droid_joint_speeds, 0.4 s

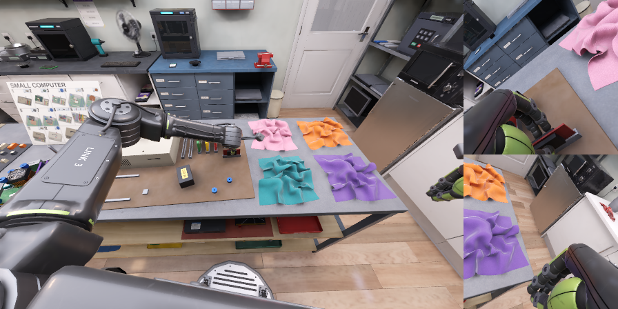R joints 131 105 -112 129 -118 90 -124, 348 -470 218, 0 0 -100, 82 -57 0, 0, tips 14 43 123, 24 50 125, 6 51 126, -10 41 60, -21 40 55. L joints 91 19 -114 87 46 -66 100, 589 75 55, 8 3 -100, -97 -22 -9, 16, tips 15 -31 124, 24 -62 125, 6 -61 126, -10 -40 66, -21 -39 60. Torso joints 464. Base. Head 8 48. Camera 101 8 571, 66 9 -74, 14 -99 0

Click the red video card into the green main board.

[0.00, 0.00, 0.00, 0.00, 0.00, 0.00, 0.00, 1.00, 0.000, 0.000, 0.000, 0.000, 0.000, 0.000, 0.000, 0.000, 0.000, 0.000, 0.000, 0.000, 0.000, 0.000, 0.000, 0.00, 0.00, 0.00, 0.00, 0.00, 0.00, 0.00, 0.90, 0.000, 0.005, 0.001, 0.000, 0.012, 0.000, 0.000, 0.000, -0.002, 0.000, 0.000, 0.000, 0.000, 0.000, 0.000, 0.000, 0.000, 0.000, 0.000, 0.00, 0.00]
